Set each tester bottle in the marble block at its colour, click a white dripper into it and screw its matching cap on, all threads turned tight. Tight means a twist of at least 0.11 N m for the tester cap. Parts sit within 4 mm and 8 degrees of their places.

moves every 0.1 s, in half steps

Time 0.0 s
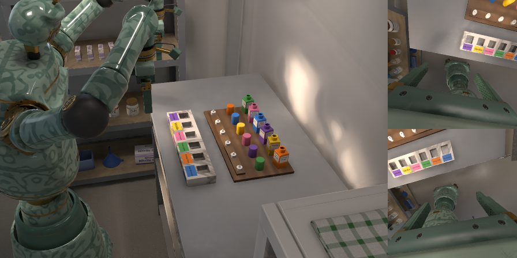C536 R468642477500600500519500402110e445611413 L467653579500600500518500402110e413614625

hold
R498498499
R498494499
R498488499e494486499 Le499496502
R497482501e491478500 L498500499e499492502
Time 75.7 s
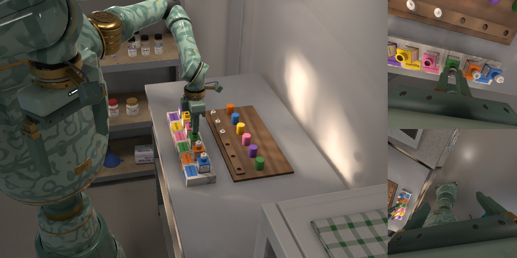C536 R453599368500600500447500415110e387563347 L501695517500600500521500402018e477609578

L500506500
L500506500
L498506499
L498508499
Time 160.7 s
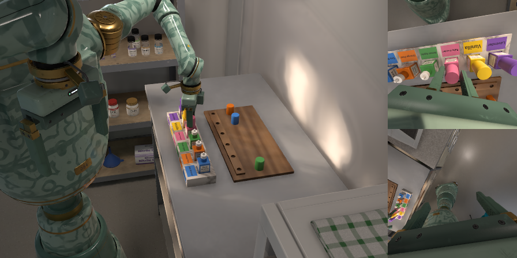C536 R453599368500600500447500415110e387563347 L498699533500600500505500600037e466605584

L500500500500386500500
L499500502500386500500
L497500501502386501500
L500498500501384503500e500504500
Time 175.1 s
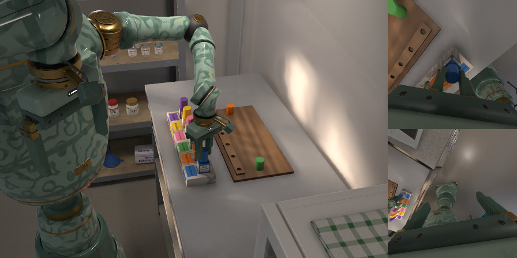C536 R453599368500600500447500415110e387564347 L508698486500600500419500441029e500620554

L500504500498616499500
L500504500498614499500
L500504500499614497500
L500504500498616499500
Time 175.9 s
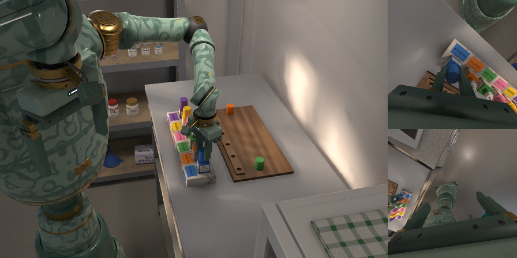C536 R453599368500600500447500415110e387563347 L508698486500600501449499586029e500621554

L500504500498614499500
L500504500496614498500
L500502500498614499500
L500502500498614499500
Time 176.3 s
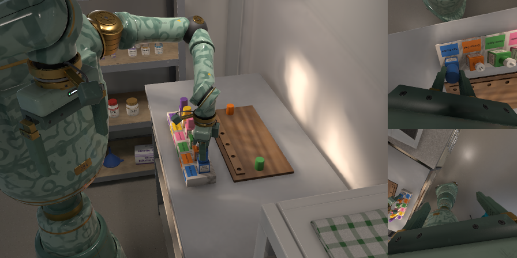C536 R453599368500600500447500415110e387563347 L508698486500600501529499596029e500622554

L500502500498616499500
L500502500497614501500
L500502500497614501500
L500502500498610499500e501498498
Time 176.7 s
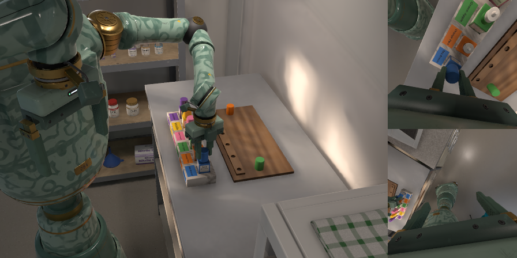C536 R453599368500600500447500415110e387563347 L508699486500600501591500542029e500622554

L498502499498590499500
L498502499497562501510
L498502499497514501508
L500502500500464500500
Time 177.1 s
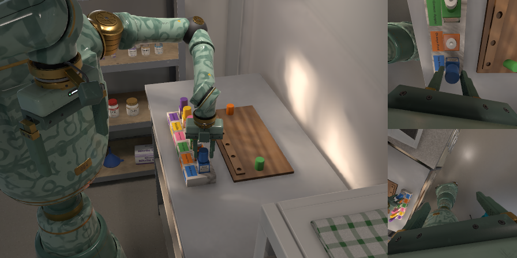C536 R453599368500600500447500415110e387564347 L508699486500600500600500500037e500622554

L500500500500424500500
L498498499500400500500
L498498499502388501500
L500500500502386501500
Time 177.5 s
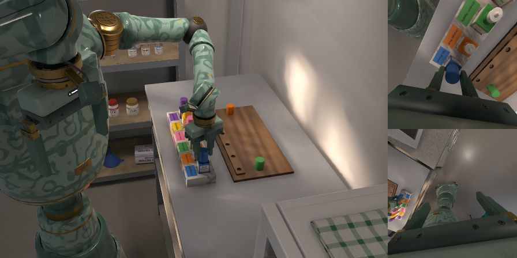C536 R453599368500600500447500415110e387563347 L508699486500600500579500562037e500622554

L500500500500386500500
L500500500500386500500
L500498500502386501500e504492497
L500498500502386501500
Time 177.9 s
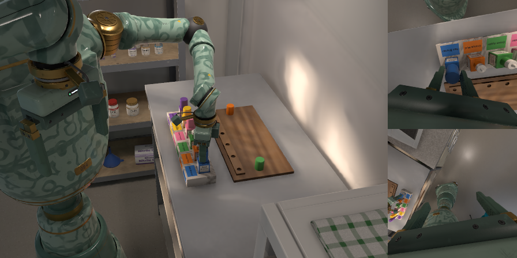C536 R453599368500600500447500415110e387563347 L508699486500600500506500600037e500622554

L500500500502388501500
L497500501500386500500
L497500501500386500500
L499498502502386501500
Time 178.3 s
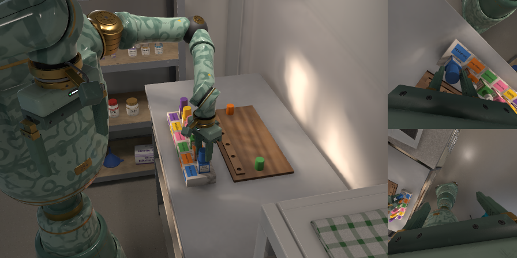C536 R453600368500600500447500415110e387563347 L508699486500600500431500572037e500621554

L500498500502386501500
L500500500500386500500
L500500500500386500500
L500500500501386503500e503494499
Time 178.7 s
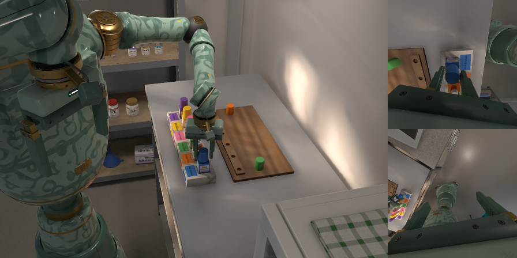C536 R453600368500600500447500415110e387563347 L508699486500600500400500497037e500621554

L500498500501386503500
L498498499502390501500
L498500499500410500500
L500500500500438500488
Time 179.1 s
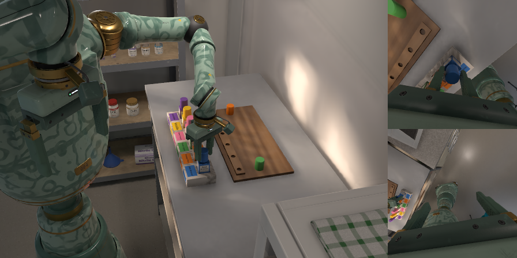C536 R453599368500600500447500415110e387563347 L508699486500600500430500428037e500621554

L499500502500488500500
L499498502500536500500
L500498500500576500500
L500500500498600499494
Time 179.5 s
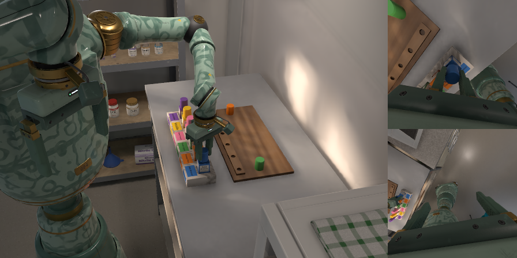C536 R453600368500600500447500415110e387563347 L508699486500600500419500441030e500621554

L499500502498612499500
L499500502499614497500
L500500500499614497500e503494499
L500500500500616500500
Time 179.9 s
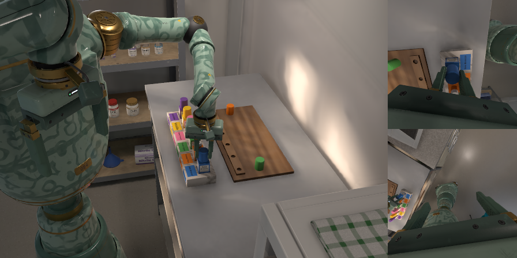C536 R453600368500600500447500415110e387564347 L508699486500600500402500520029e500621554

L500500500500614500500
L500500500498612499500
L500500500498614499500
L500500500498614499500
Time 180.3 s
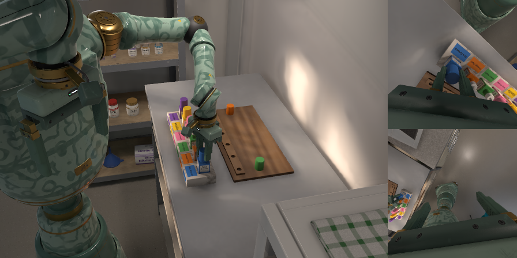C536 R453599368500600500447500415110e387564347 L508699486499600501449499586029e500621553

L498500499498614499500
L498500499496614498500
L500500500498612499500
L500500500498612499500
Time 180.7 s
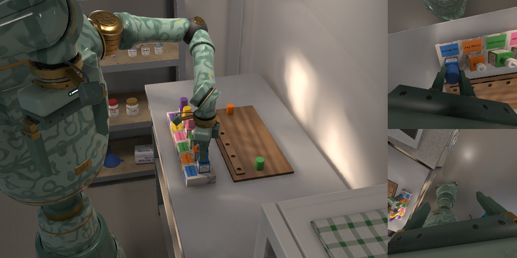C536 R453599368500600500447500415110e387564347 L508699486500600501529499596029e500622554

L498500499498614499500e500498500
L498500499498614499500
L500500500497614501500
L500500500497610501500
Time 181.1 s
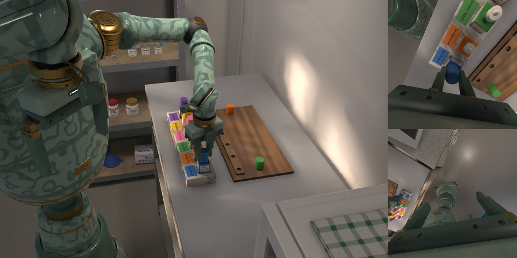C536 R453599368500600500447500415110e387564347 L508699486500600500590500543029e500622554

L498500499498592499500
L498500499500566500500
L498500499500536500500
hold
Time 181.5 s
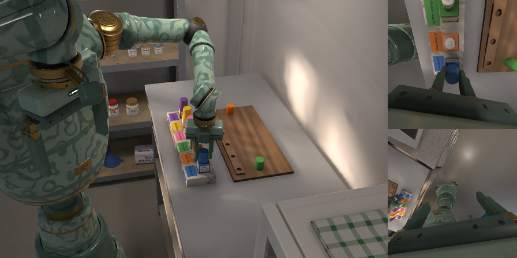C536 R453599368500600500447500415110e387564347 L508699486500600500600500493029e500623554

hold
hold
L500498500499476502510
L500498500499450502507
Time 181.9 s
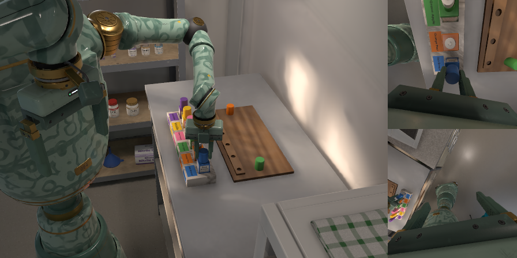C536 R453599368500600500447500415110e387564347 L508699486500600500600500499034e500623554

L500500500500420500500
L499500502502400501500e504494497
L499500502502388501500
L500498500500386500500
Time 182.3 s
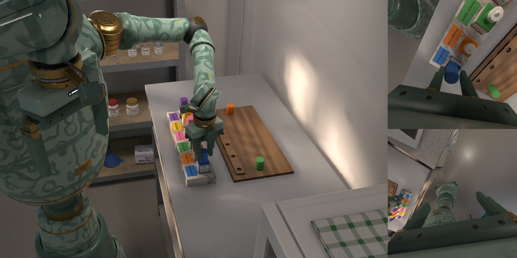C536 R453600368500600500447500415110e387564347 L508700486500600500578500562036e500622554

L500498500500388500500
L500498500502388501500
L500500500502386501500
L500500500502386501500
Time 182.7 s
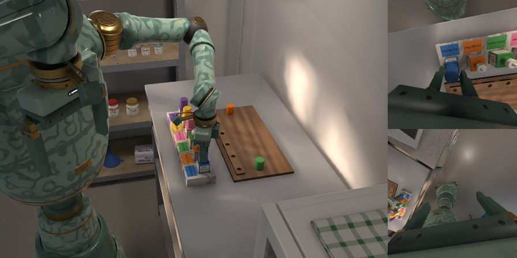C536 R453599368500600500447500415110e387564347 L508699486500600500508500600036e500622554

L498500499500386500500
L497500501500386500500
L499498502502386501500e503492499
L500498500502386501500
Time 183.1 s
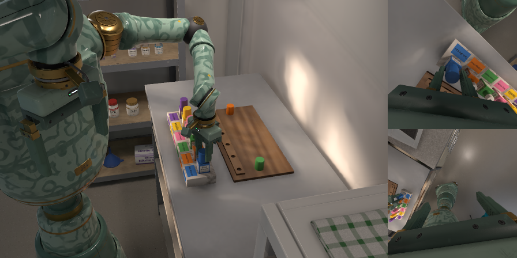C536 R453599368500600500447500415110e387564347 L508700486500600500432500573036e500622554

L501498498502386501500
L498500499499388502500
L499500502500386500500
L499500502502386501500
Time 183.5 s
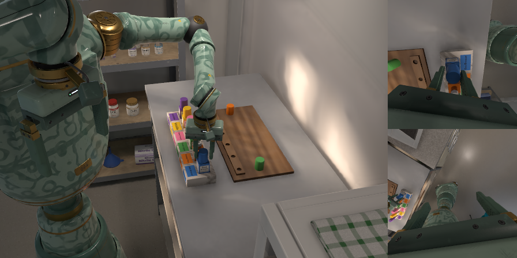C536 R453600368500600500447500415110e387564347 L508699486500600500400500498036e500621554

L500500500502388501500
L498500499500390500500
L498498499500408500500
L499498502499438502489
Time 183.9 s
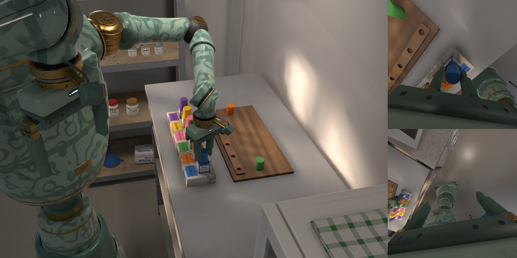C536 R453600368500600500447500415110e387564347 L508699486500600500429500429036e500621554

L500500500500488500500
L500500500500534500500
L500500500500576500500e502498496
L500500500498602499494
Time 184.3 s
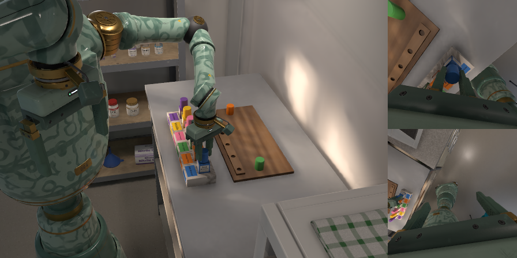C536 R453599368500600500447500415110e387564347 L508699486500600500418500442030e500621554

L499500502498612499500
L499500502498612499500
L499500502500612500500
L500500500501612498500
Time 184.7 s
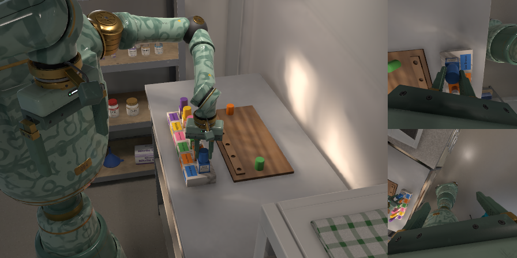C536 R453600368500600500447500415110e387564347 L508699486500600500402500521030e500622554

L498500499500612500500e504496497
L498500499498614499500
L499500502498614499500
L499500502498612499500
